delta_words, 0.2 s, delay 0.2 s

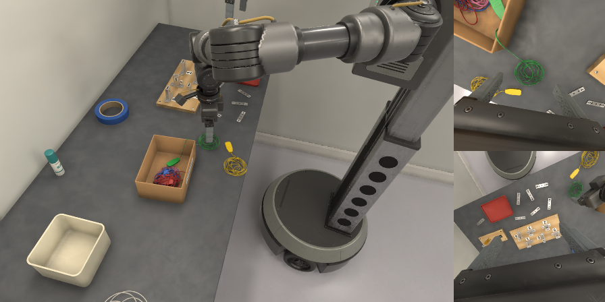R 59 458 949, 0 100 0, -37 0 -93, 110. L -16 717 713, 1 100 0, -12 1 99, 97. Camera 790, 5 76 65, 100 -6 0

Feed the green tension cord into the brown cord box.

R right 0 L right 3 down 16 away 3 tipaway 0
